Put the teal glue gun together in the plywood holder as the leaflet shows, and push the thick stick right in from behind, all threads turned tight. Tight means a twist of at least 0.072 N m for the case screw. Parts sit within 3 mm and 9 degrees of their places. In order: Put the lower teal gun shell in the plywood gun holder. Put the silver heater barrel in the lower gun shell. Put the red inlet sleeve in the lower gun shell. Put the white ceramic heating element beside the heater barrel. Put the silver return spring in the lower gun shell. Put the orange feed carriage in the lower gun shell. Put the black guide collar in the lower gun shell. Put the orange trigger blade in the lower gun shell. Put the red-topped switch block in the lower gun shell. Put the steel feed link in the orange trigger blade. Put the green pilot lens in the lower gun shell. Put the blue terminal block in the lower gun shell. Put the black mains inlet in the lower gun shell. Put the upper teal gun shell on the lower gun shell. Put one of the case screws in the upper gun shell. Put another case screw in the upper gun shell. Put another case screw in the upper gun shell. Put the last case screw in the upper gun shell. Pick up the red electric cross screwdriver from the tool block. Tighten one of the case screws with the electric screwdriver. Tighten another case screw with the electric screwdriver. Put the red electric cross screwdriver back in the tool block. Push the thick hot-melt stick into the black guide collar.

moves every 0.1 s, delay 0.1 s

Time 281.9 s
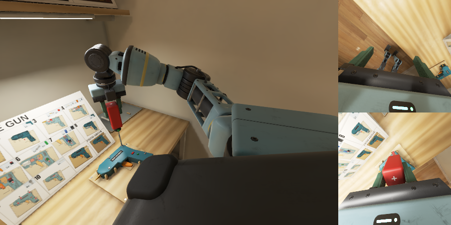C534 R445579367496600505584500554042e521547365 L401555196500600500491500600110e419535129 E430534

R500499496502500500500
R500500497
R500501499
R500501500
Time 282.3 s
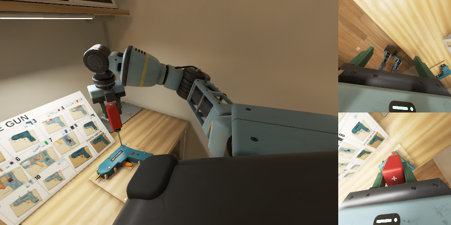C534 R445579366496600507584499554042e521547365 L401555196500600500491500600110e419535129 E430534

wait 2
R500502500
R500505500499500500500
R500508500
R499510500
R499500501500500500500
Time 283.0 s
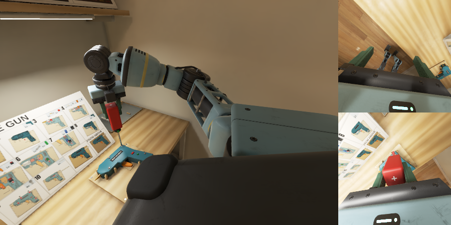C533 R445579366496600507584500554042e520547366 L401555196500600500491500600110e418536130 E430534

hold
R500500501
hold
hold
